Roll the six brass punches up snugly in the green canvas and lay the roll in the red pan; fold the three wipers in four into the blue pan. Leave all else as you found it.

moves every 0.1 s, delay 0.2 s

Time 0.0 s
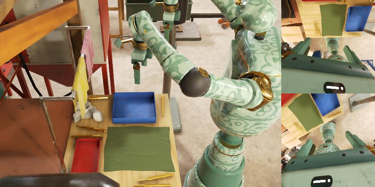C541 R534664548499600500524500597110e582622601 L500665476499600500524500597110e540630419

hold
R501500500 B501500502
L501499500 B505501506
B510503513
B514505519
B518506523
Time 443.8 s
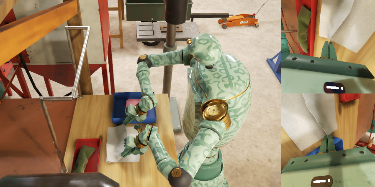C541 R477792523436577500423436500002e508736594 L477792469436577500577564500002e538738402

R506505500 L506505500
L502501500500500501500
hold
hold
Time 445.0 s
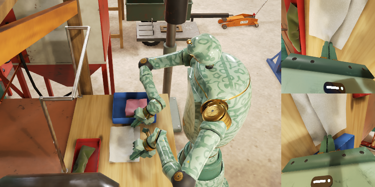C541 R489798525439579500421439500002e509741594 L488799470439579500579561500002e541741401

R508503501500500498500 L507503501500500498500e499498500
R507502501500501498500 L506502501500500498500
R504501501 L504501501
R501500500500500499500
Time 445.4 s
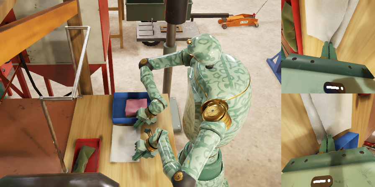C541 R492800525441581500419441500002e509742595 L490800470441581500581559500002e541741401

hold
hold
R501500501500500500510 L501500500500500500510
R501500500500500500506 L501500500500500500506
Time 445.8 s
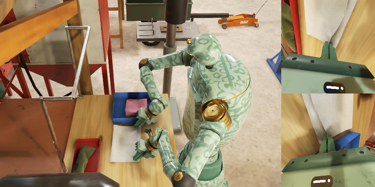C541 R492800525442581500419442500002e509742595 L491800470441581500581559500002e541741401

hold
hold
R500499500500500500507 L500499500500500500507
R501499501
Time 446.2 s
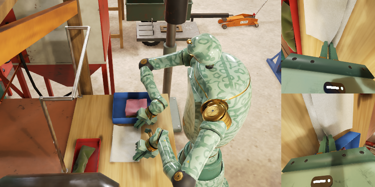C541 R492800525442581500419442500006e509742595 L491800470441581500581559500005e541741401

L501499500
R501500500
hold
hold
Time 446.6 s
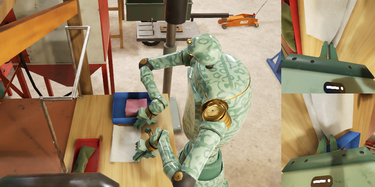C541 R493800525442581500419442500013e509742595 L491800470441581500581559500007e541741401

hold
R503497500 L503498500
R505495500 L505496500
R507494500 L507494500
R508492500500500500503 L508492500
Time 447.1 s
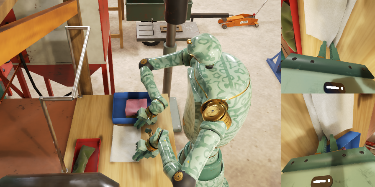C541 R493799525442581500419442500013e509741594 L492800470441581500581559500012e541741400

R509491500500500499500 L509491501500500498500
R508491500500500498500 L509491500500500497503
R507491500500500497500 L507490500500500497500
R506490500500500496505 L505490501500500496505
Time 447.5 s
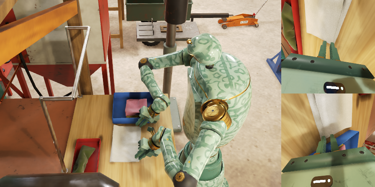C541 R497796525443582500418443500016e509739594 L495796470443582500582557500015e542739399

R502487500500500492500 L503488501500500492500
R499486498500500489504 L499486501500500489504
R494484497501500488500 L495483502500500488500
R492483496501500488500 L494482502500500489500
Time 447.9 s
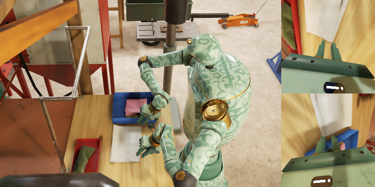C541 R499791525450587500413450500025e507735595 L497791470451587500587549500025e540735400

R495488497500500492500 L496488501500500493500
R499496499 L499496501500500497500
hold
hold
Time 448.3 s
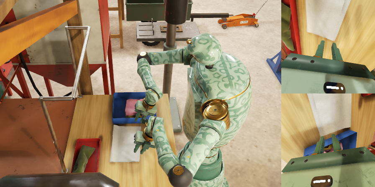C541 R496785524463593500407463500025e507731595 L495786471462593500593538500024e536731401

R502498498499507499503 L490499502499506499503
R505497495499513497506 L480498505499513497506
R505498494499515496500 L477497506499515496500
R505498494498515495503 L478497507499515496503
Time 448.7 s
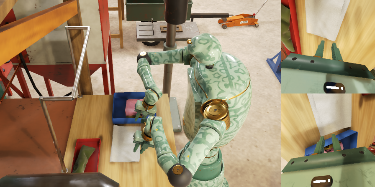C541 R497785523464593502407464507031e506729593 L492785472464593502593536493031e535731402

R505498494498515495500 L479497507499515496500
R505498494499515496503 L480498507499515496500
R504499494499514496500 L481499507499515496500
R503499493498515496500 L483499507499515496505
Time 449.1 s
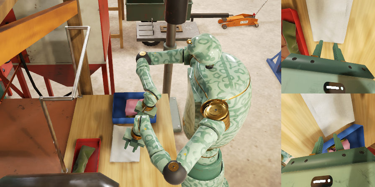C541 R499784520472596507409471530037e505725587 L482784475472596507591529471033e530730406

R503499493498515496500 L485499508498514496500
R503499493498515496505 L487499508498514496503
R503500493498514495500e500499492 L489500508499515496500
R502500493499514495500e501502492 L491500507499515497500
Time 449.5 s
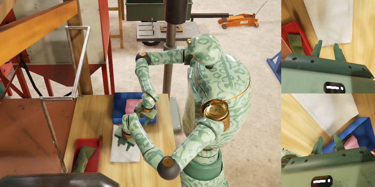C541 R500784517481598510418479553042e505722583 L474784479482598510582520447041e524731412

R501500492498515497500 L492500508498515498500
R501500491497514499503 L493500510498514499503
R499501491497513499500 L494501511497513499500
R497502489497514499500 L494502511497513499500
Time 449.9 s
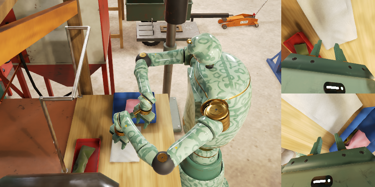C541 R501784514488599511429484569045e505723579 L471785482488599511571516431045e520731418

R497503488497514499500 L494503512498514499500
R496503488498514499500 L494503513498514499500
R496504488498514499500 L495504514497514499500
R495505488497514499504 L495505514497514499504
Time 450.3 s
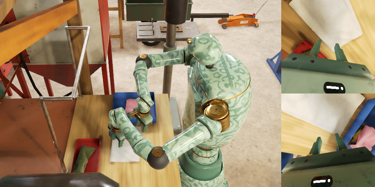C541 R499785509492599509445488583045e505723575 L468786487493599509555512417044e516732425

R495505489497513499500 L496505513498514499500
R495505489497513499500 L496505512498513500500
R496506489497514499500 L497505511497513500500
R496506491497514499500 L497505510497514499500
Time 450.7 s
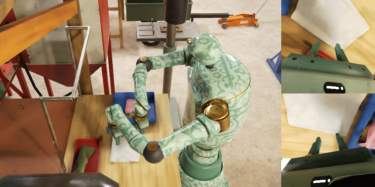C541 R497788503496600506467493594049e506724571 L465789494496600506533507406048e512734433

R496506493497514499500 L498506509498514499500
R497506493497514499503 L499506507498514499503
R499506495497514499500 L499506504497514499500
R500507497498512499500 L500507503498513499500
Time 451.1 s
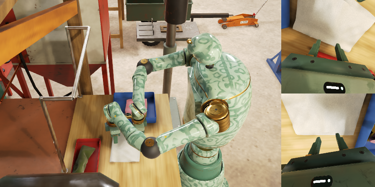C541 R495791499499600503486497599049e507726569 L465791497499600503515503401048e510735439

R500508499498508500500 L500508502499508500500
R500508499 L500508500
R500509500500500500500 L501509500
R501510500 L501510500
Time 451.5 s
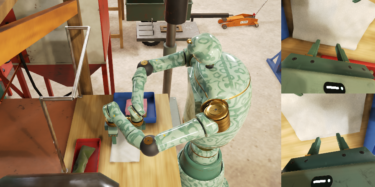C541 R494795498500600500501500600052e507728569 L464795498500600500499500400051e510737442

R501511500 L501511500
R501511501 L500510500
R501506500 L500506500
R500502500 L501502500
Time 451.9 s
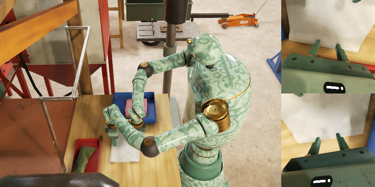C541 R494799498500600500501500600052e508731568 L464799498500600500500500400051e511740442

hold
hold
R502501501 L500501501500500500497
R502502501500500500496 L500503501
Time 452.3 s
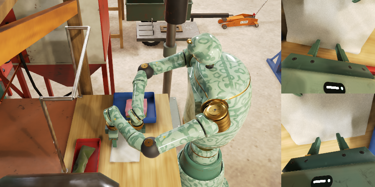C541 R494800498500600500501500600052e508732568 L464800498500600500500500400051e511741442

R502503501 L500503501500500500497
R502503501 L501503501
R501503500 L501504501
R501503500 L500504500
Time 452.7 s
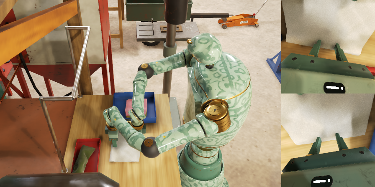C541 R495802498500600500500500600048e508733568 L464802499500600500500500400045e511741443

R501503500 L500503500
R500503500 L501503500
L501503500500500500503
hold
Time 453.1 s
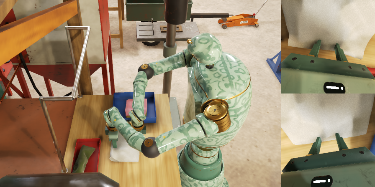C541 R495803498500600500501500600047e508733568 L464803499500600500500500400045e511742443

hold
hold
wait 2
R500502500500500500495 L500503500499500500495
hold
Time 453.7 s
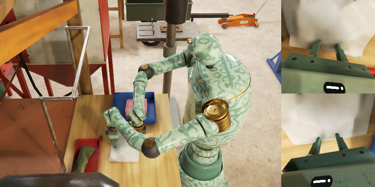C541 R495803498500600500501500600044e508733568 L464803499500600500500500400046e511742443

hold
hold
R500502501500500499497 L500502500500500499496
R500502501500500500497
R500502500500500500500
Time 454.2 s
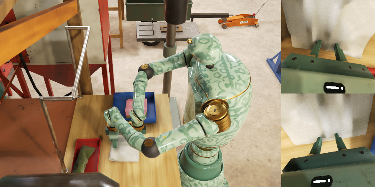C541 R495803498500600500501500600040e508733568 L464803499500600500499500400039e511742444

hold
hold
R500502500500500500495 L500502500500500500496
hold
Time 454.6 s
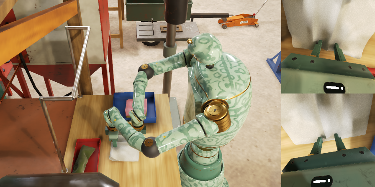C541 R495803498500600500501500600040e508733568 L464803499500600500499500400039e511742444

hold
R500502501500500500496 L500502499500500500495
hold
hold
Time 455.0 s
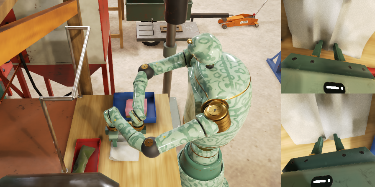C541 R495803498499600500501500600032e508733569 L464803499500600500499500400031e511742444

R501502500500500499496 L501502500500499500496
hold
hold
R500502500500500500495 L500502499500500500495
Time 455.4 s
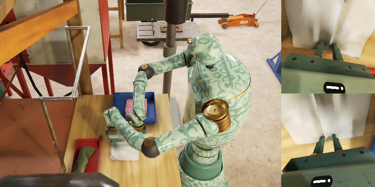C541 R495803499500600499501501600028e508733569 L464803499500600500500500400027e511742443

hold
hold
R501502500501500500496 L500502500500500500496
hold
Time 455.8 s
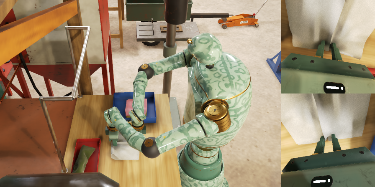C541 R495803499500600499501501600023e508733569 L464803499500600500500500400023e511742443

hold
hold
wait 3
R500502500500500499495 L501502500500500499496
hold
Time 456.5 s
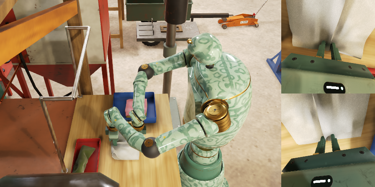C541 R495803499499600500501500600020e508733568 L464803499500600500500500400019e511742443

L500502500500500500500
hold
hold
R501502500500500500496 L500502500500500500495
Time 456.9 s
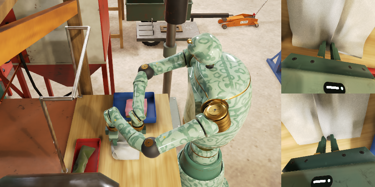C541 R495803498500600500501500600015e508733568 L464803499500600500500500400016e511742443

hold
hold
hold
R501502500500500499496 L500502499500500500497
hold
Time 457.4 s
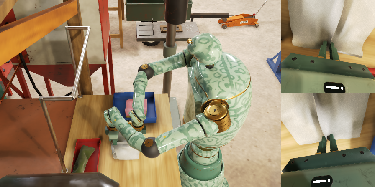C541 R495803498499600500501500600012e508733568 L464803499500600500499500400011e511742443

hold
R501502501500500500497 L500502499499499500497
hold
R501502500500500500503 L500502500500500500504
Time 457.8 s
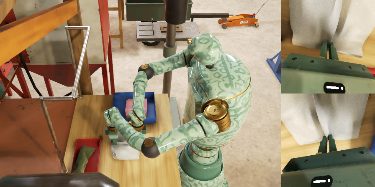C541 R495803498500600500501500600004e508733568 L464803499500600500499500400002e511742443

R501502500500500499495 L501502500500500500495
hold
hold
hold
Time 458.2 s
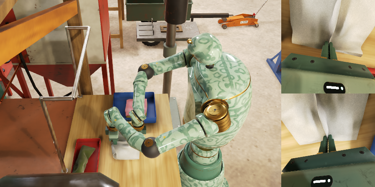C541 R495803498500600500501500600003e508733568 L464803499500600500500500400002e511742443

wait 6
R501499500 L500499500
R500497500 L500496500
R500494500 L500493500
R501491500 L501491500
R501490501 L501491500
